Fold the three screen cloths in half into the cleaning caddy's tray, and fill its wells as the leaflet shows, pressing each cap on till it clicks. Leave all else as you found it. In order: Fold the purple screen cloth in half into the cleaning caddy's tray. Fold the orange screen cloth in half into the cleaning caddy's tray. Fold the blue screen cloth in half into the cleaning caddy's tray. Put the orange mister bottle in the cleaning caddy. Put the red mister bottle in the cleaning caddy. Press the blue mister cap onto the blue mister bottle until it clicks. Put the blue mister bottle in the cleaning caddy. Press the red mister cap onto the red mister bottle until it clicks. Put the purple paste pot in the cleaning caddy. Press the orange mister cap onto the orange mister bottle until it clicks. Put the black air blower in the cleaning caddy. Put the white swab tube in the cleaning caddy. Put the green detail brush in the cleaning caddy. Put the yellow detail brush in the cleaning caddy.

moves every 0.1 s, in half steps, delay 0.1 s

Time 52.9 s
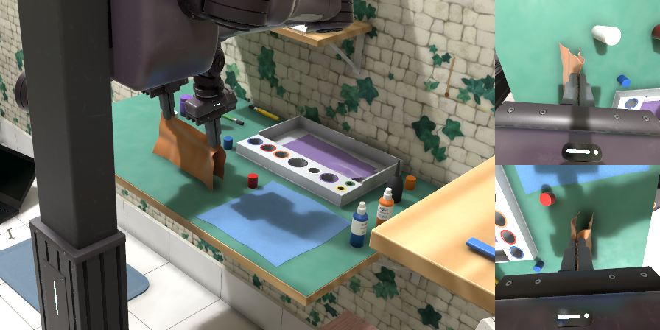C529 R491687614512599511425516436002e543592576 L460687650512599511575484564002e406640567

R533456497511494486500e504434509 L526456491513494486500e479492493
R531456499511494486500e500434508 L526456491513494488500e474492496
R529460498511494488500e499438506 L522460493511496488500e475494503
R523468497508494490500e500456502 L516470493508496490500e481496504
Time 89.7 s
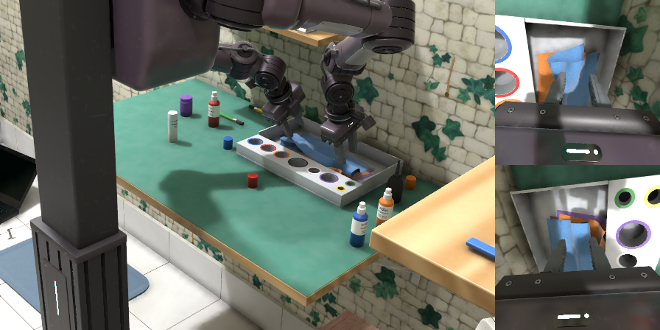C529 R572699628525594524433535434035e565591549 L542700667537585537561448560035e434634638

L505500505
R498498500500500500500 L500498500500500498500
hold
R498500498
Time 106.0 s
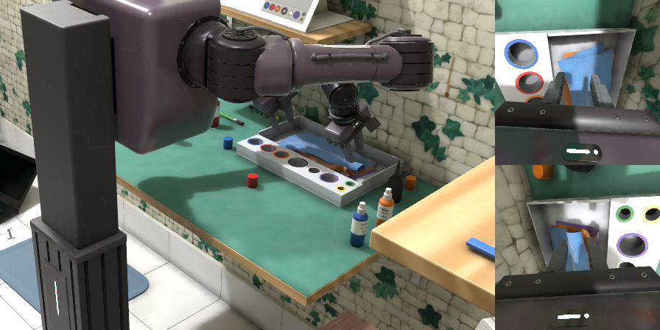C529 R575695623531590531436544437030e573604536 L534697663531591527570459558040e442671620

R510506529495500503493 L517510536492512510500
R512508531497500503500 L516512538491514512500
R514512532497500503494 L517514536491514512500
R515514534497500503500 L515514534491514514500
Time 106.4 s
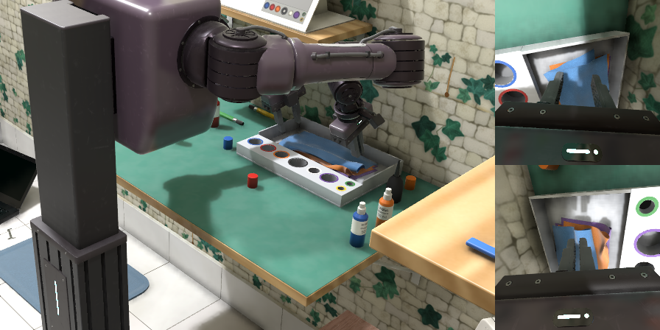C529 R579698631528592528435540436006e571605543 L539701673524596516581471551043e453665624

R517516534497500503500 L516516530490516516500
R517518534495500503500 L515518526490516518500
R514520528497500503500 L512522521492514519500
R510520519498500502500 L507524514495510515500
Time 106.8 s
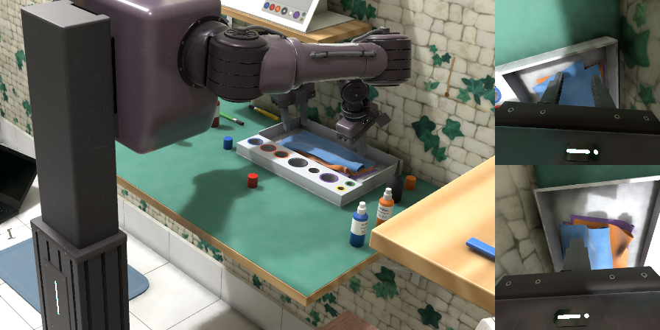C529 R583702639526593525433536435000e567608552 L543705679513599506589486543043e462653634

R506518510 L503522507496506509500
R498518500500500500500 L498520502
R497514495 L496516499
R499508496 L497512497500500500500
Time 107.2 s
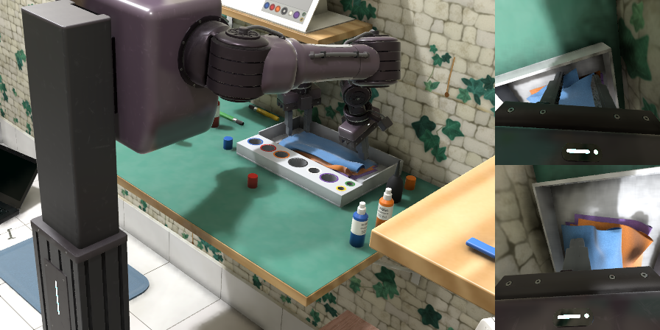C529 R584707642524594524433534434000e564611556 L545710682505600502592495538043e467644639

R498506498e494502511
L497504495
hold
hold
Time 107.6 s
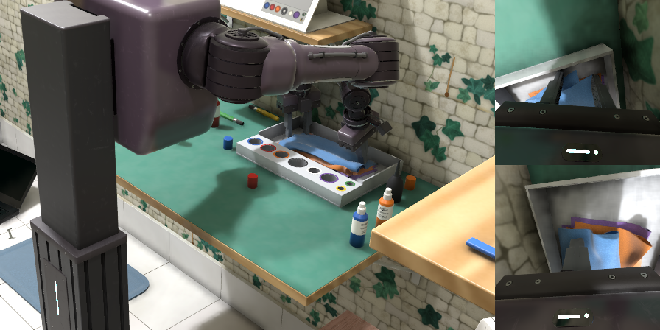C529 R584709641525594524433534434000e564612557 L545712682505600502592495538043e468643639

hold
R493498494 L495504497500500500495
R490498492 L495504497500500498490
R490498490
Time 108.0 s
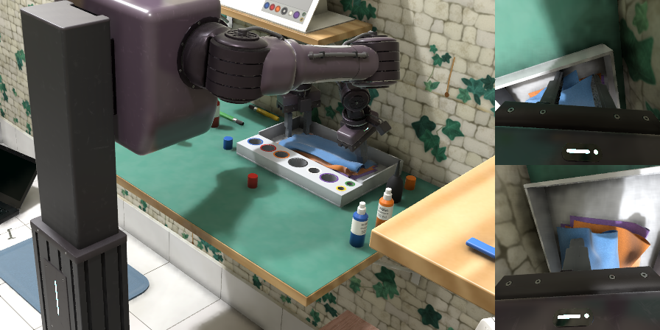C529 R584708641524594524433534434000e564612556 L545712682505600502592495538043e468643639

R490498490 L494506499502500498490
R490498490 L494506499502500498492
R488498489 L495506497500500498490
R490500490 L495506497
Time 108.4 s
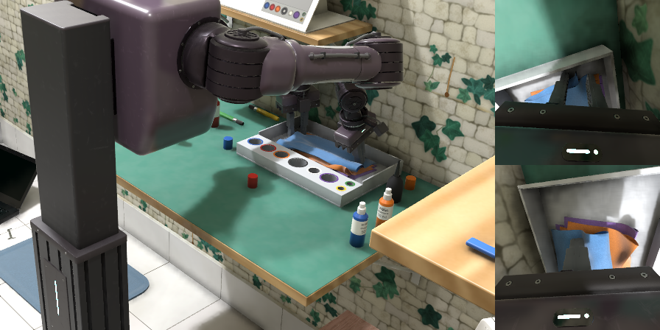C529 R582708639525594524433534434000e565611554 L545712683507600503592493538024e467645639

R490500490 L494504499500500498494
R490500490
R490498492
R493498494
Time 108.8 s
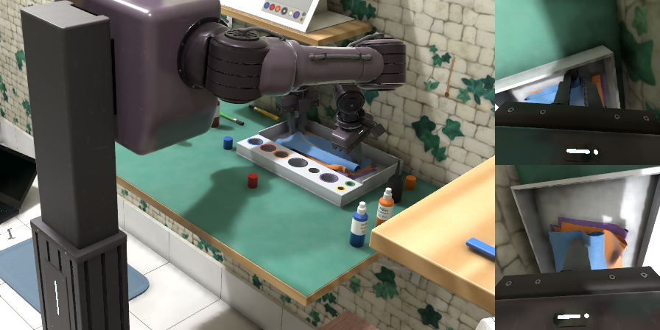C529 R580708637525594524433534434000e566611553 L545712683508600503592492538018e466646639

hold
hold
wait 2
R498492498 L497496497503496497500
R497482497 L495484497504494493500
